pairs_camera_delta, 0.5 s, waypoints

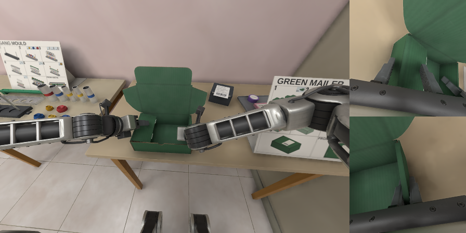R 69 73 518, 4 10 99, 100 4 -4, 9. L -148 36 500, 38 5 92, 89 -27 -36, 55. Base. Head 3 46. Camera 453, 0 -70 -72

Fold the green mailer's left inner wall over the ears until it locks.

R: position x=-1 y=+1 z=+2 rotation rx=+0.3 ry=-0.1 rz=+0.2 grip=-9 | L: position x=-14 y=+27 z=+30 rotation rx=-6.7 ry=-17.6 rz=+19.5 grip=-1 | base forward=+0 left=+0 turn_left=+0.0
